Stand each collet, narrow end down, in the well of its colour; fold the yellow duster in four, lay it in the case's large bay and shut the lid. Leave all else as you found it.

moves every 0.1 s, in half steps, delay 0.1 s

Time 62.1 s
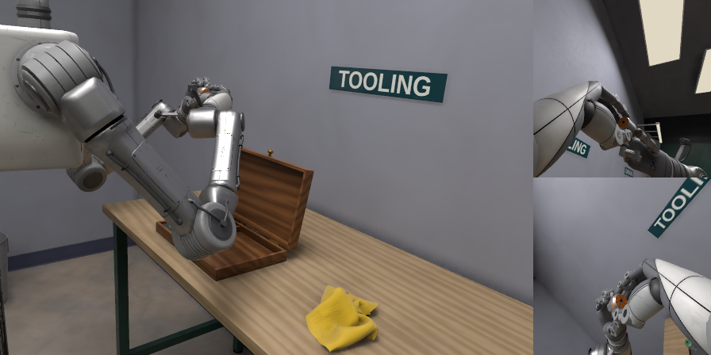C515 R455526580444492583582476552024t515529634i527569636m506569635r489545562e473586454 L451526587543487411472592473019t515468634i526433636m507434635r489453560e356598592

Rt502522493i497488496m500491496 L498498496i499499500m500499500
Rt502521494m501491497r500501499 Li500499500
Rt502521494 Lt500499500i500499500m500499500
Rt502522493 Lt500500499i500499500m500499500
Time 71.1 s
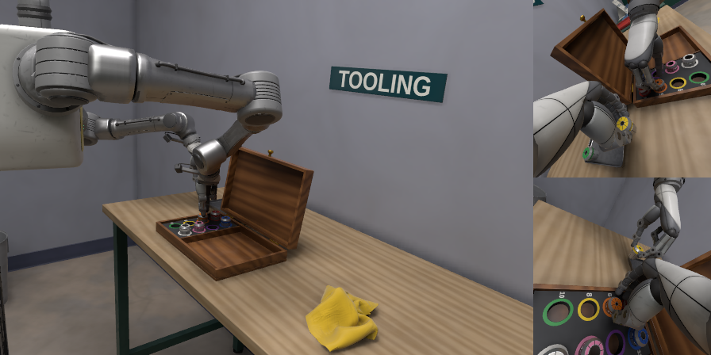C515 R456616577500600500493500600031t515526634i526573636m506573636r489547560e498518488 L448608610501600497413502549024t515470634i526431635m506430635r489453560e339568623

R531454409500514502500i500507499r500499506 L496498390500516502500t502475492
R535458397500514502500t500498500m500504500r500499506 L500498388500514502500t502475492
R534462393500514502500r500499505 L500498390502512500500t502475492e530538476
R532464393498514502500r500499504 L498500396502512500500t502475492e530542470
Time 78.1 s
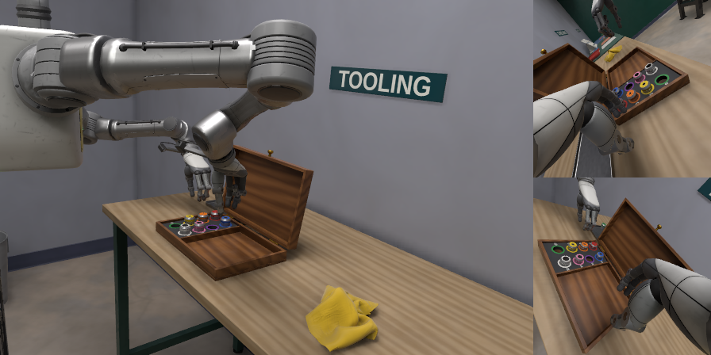C515 R480591511500600500538500592046t514520634i526582635m507582636r489544571e505500418 L448615608508600494437509577050t513482634i526417635m507417635r489457571e344565625

L543498595502512498500
L558498584502512498500
L571498569502512500500
L588494546504512500500
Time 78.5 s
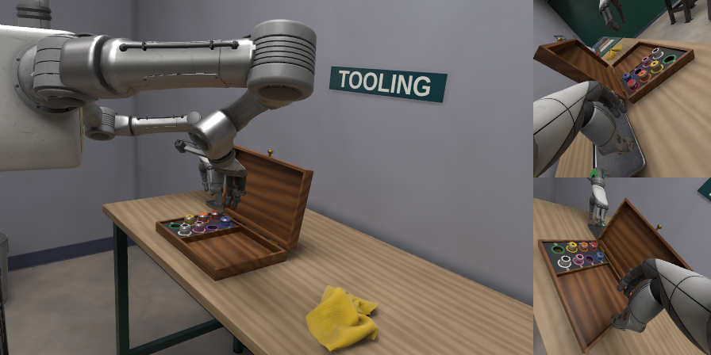C515 R480591511500600500538500592046t514520634i526582635m507582636r489544571e505500418 L460615626509599493445511582050t513482634i526417635m507417635r489457571e361562627

L598492521506512502500
L602490495506512502500
L600490471506512504500
L595490451506510504500
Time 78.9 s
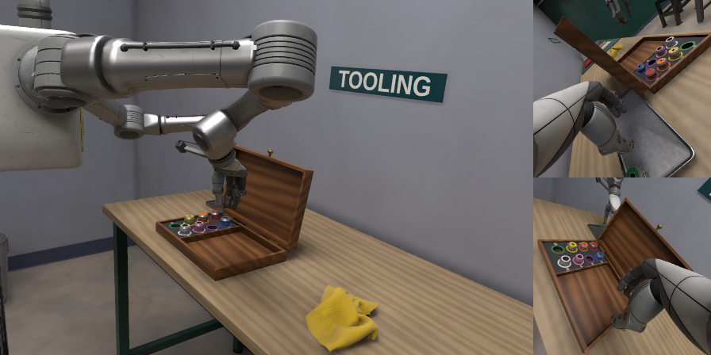C515 R480591511500600500538500592046t514520634i526582635m507582636r489544571e505500418 L481614627507600494452508587050t513482634i526417635m507417635r489457571e387558623

L588490437506510504500
L579494428506510506500
L569500427506510506500
L548512444506510506500
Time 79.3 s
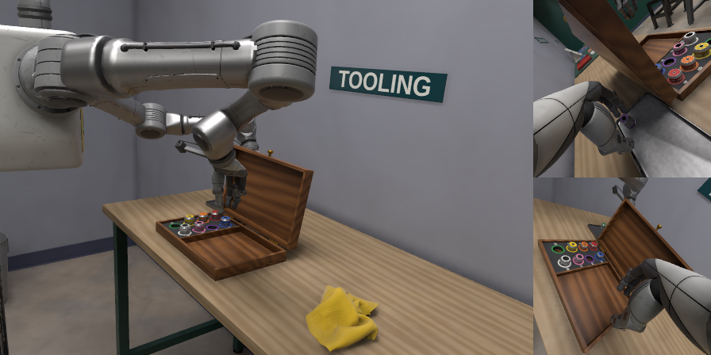C515 R480591511500600500538500592046t514520634i526582635m507582636r489544571e505500418 L498613614502600497459503591050t513482634i526417635m507417635r489457571e406555614

L526522466506508506500
L507518485
hold
hold
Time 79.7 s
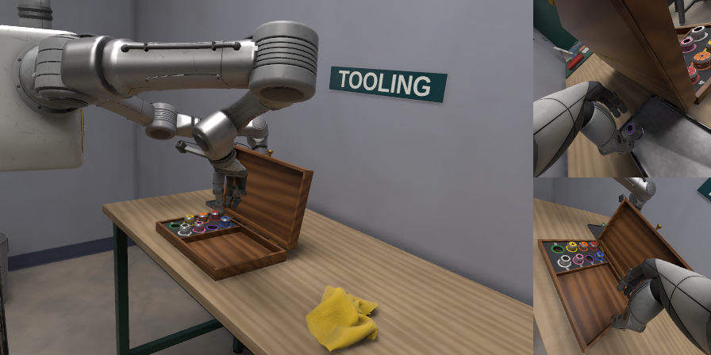C515 R480591510500600500538500592046t514520634i526582635m507582636r489544571e505500418 L501617610499600500462500592050t513482634i526417635m507417635r489457571e413554609

hold
hold
hold
R498494502506502506500t499497500i500504500m500503500 L498510498t501496500i500503500m500503500
R497486510515504513500t499494500i500506500m500506500 L498522500t501493500i500506500m500507500
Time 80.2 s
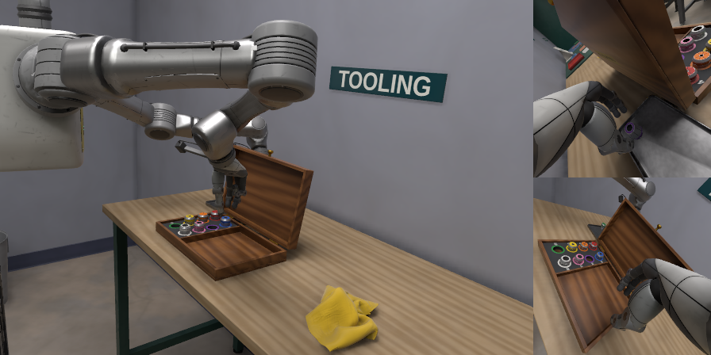C515 R480591511500600500538500592046t514520634i526582635m507582636r489544571e505501417 L501617610500600500462500592049t513482634i526417635m507417635r489457571e413554609

R496466528522506520500 L498530498t502490500i500509500m500510500
R495448546528508524500 L498528498t502490500i500510500m500511500
R493434563530508526500 L496522498t502489500i500511500m500511500
R489426571530508528500e503490510 L496512500t500498499i500501500m500501499
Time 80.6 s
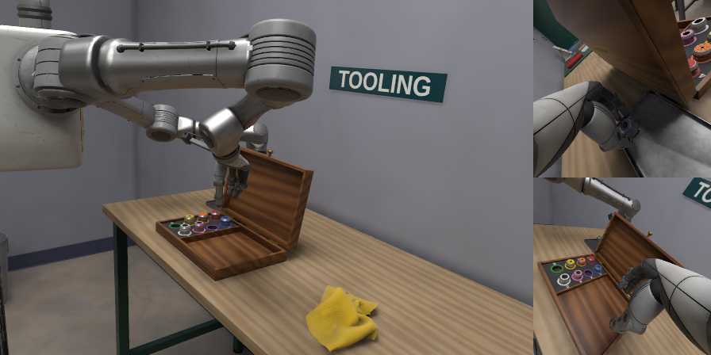C515 R479583518485597517543491590057t513514634i526587635m507588636r489544571e504500413 L502623610500600500462500592027t515471634i526428635m507429635r489457571e415556606

R489422575530508528500 Lt501489497i499504499m500504498r500500498
R489426573530506526500 Lt502478492i498509497m499509496r500500497
R489432567532506526500 Lt503471489i498515495m499514494r500500497
R490438559532508526500 Lt502473489r500500497
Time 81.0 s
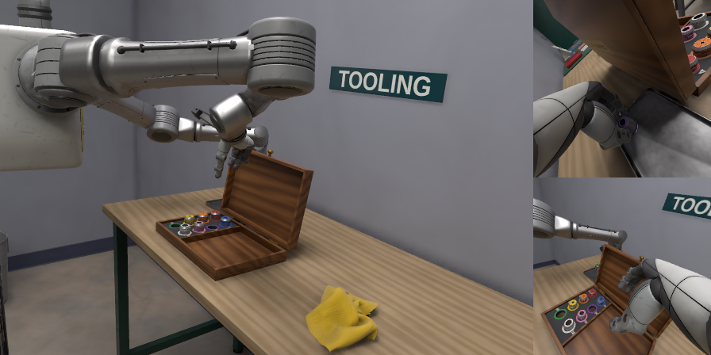C515 R476567535469587537550482585057t513514634i526588635m507588636r489544571e505501417 L502624610500600500462500592020t516466633i525430635m506432634r489457569e415556606

R492442553532508526500 Lt502473489i498517494m500515494r500500497
R492446551532508526500 L496494498t502473490r500500497
R492450551532508526500 L496476498t502473490r500499497
R490452549532508526500 L496454498t502473490i497516495r500499497
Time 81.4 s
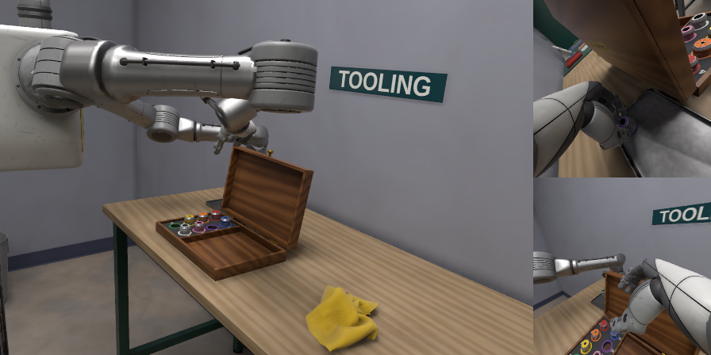C515 R475555547457570557559474577057t513514634i526588635m507588636r489544571e506511418 L502624610500600500462500592019t516466633i526430635m507432635r489456565e415556606

R492450549532508526500 L496434500496500498500t502473489r500499497
R492448551532508526500 L494424500490498495500t502473489e492476525
R494444557532506526500 L490410507479496491500t502473489r500499498e486472529
R492440561532506526500 L489400513469494488500t502473489e484474529
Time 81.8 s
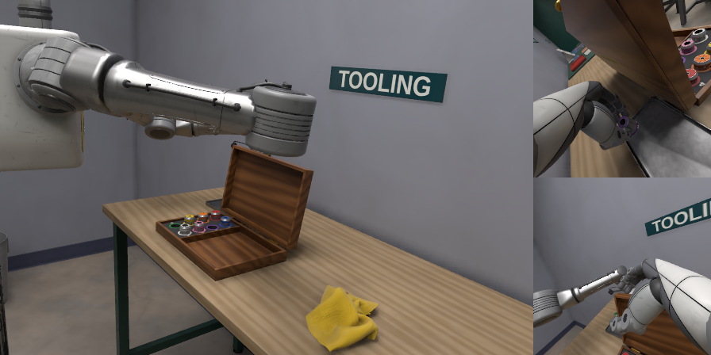C515 R473543558449547572567470568057t513514634i526588635m507588636r489544571e505529423 L501611610502600496461505592019t516466633i526430635m507432635r489455561e410552613

R493438565532508526500 L487394519465494485500t502473489r500498499
R493438565532508526500 L485392519465494485500t502473489
R492442561534508526500 L485394517465494485500t502473489
R492450553532506526500 L483400513463494485500t501473489
